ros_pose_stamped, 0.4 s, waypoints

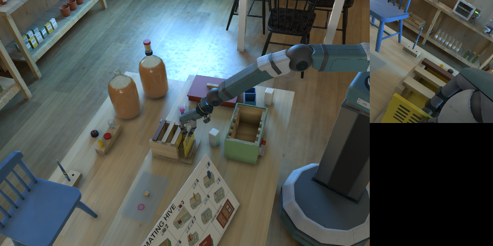R 536 -606 932, 21 8 -97, 33 -94 0, 1, tips 15 39 124, 20 55 126, 4 56 125. Base. Camera 1237 63 2065, -48 -47 -74, -63 77 -8
pose: {position: {x: 0.5357, y: -0.6064, z: 0.9324}, orientation: {x: -0.979, y: -0.166, z: -0.112, w: 0.021}}
gripper: {position: 0.0012}
thumb: {thumb_x: 0.0149, thumb_y: 0.0390, thumb_z: 0.1244}
index: {index_x: 0.0205, index_y: 0.0549, index_z: 0.1256}
middle: {middle_x: 0.0037, middle_y: 0.0556, middle_z: 0.1252}
base: {forward: 0.0000, left: 0.0000, turn_left: 0.000}

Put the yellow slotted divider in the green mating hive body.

pose: {position: {x: 0.4495, y: -0.6081, z: 1.0630}, orientation: {x: -0.986, y: -0.120, z: -0.112, w: 0.015}}
gripper: {position: 0.0000}
thumb: {thumb_x: 0.0162, thumb_y: 0.0536, thumb_z: 0.1197}
index: {index_x: 0.0199, index_y: 0.0448, index_z: 0.1219}
middle: {middle_x: 0.0041, middle_y: 0.0509, middle_z: 0.1232}
